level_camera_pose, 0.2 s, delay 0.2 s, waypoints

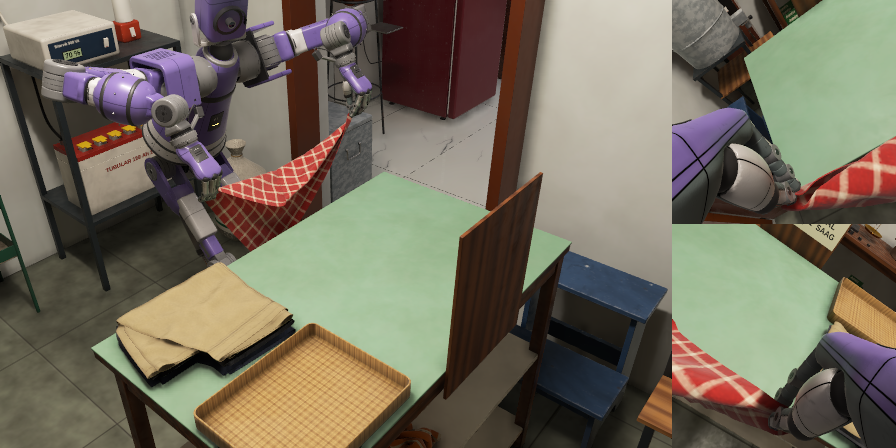R -327 793 1382, -10 98 15, 75 17 -64, 0, tips 17 43 124, 21 53 126, 2 47 125, -12 47 121. L 34 758 1793, -14 98 11, -78 -17 60, 0, tips 14 -45 124, 22 -51 126, 6 -51 127, -12 -47 122. Base. Camera 1766, -1 54 84, 100 2 0
R418698595490598515575517436000t500500500i500500500m500500500r500500500 L509689698486598511422483560000t500500500i500500500m500500500r500500500 B500500500

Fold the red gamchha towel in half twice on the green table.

R419691593488598512574517435000t503534481i497477489m503490494r500501500 L510690698488599511425484564000t505466481i496521489m499514493
